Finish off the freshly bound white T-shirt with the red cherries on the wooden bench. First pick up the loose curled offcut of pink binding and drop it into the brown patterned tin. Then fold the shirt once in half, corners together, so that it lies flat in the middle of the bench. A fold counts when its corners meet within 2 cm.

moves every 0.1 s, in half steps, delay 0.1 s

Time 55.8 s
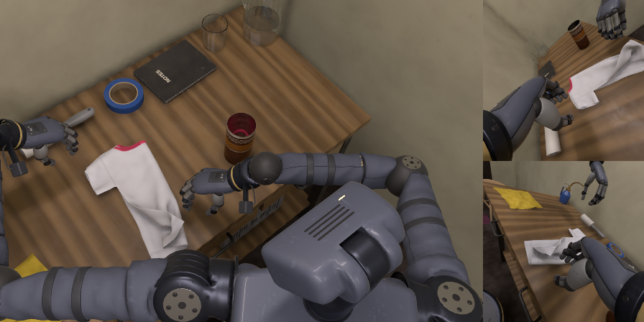C558 R500776383481597483404485523036t515522624i521572625m504572625r487572622l473574609e612732388 L418756404507600506425509435035t515478624i521429625m504428626r488428621l473426610e415722313

R492502501499500509500t500493500i500507500m500507500r500508500l500507500 L507514506500494500500t500508500i500491500m500491500r500491500l500491500
R479504502494500517500t500493500l500507500 L514534514499486503500r500492500e500500494
R472506500489500528500 L518544519497478503500e500500489
R470508499487500533500 L519546521497474503500e502508489
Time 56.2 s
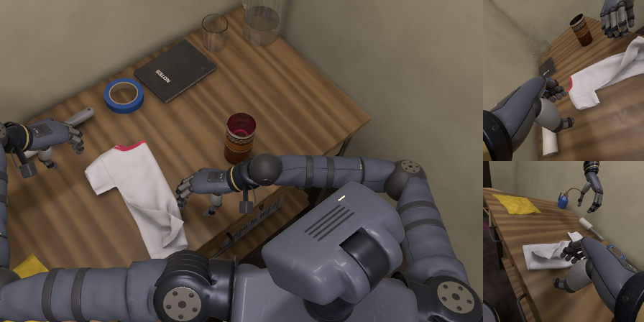C558 R496777384472594480405477523048t515516625i521578625m504579625r487579622l472581609e613735387 L420760406505600505430507429050t515485624i521421625m504420626r488420621l473418610e415722313

R472512500490502530500 L518548519497468503500e503516490
R469514493492500524500e491490504 L518548519497466503500e503512492
R470516488e474442523 L516552520497464503500e502506495
R470514488506500498500e462450519 L516554520497464503500e502508499
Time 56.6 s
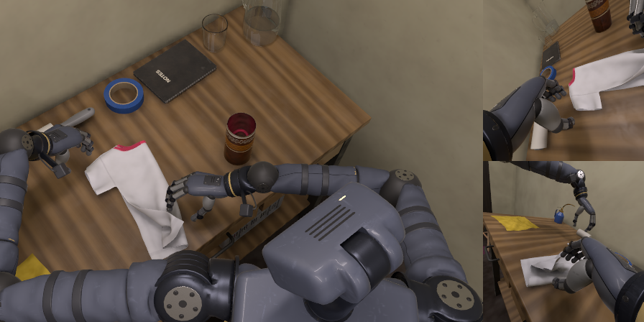C558 R489779382454585474412460525050t515515624i521579625m504579625r487580622l472582609e612742384 L424771410502600503448503414052t515486624i521420625m504419626r488419621l473417610e415724311

R467508481513496484500e453484505 L515556516496468501500
R466500479518494474500e445500497 L511552513499474503500
R467494481519494471500e442498494 L507552508499482503500
R469492480520494473500e437482496 L506552504500490500500
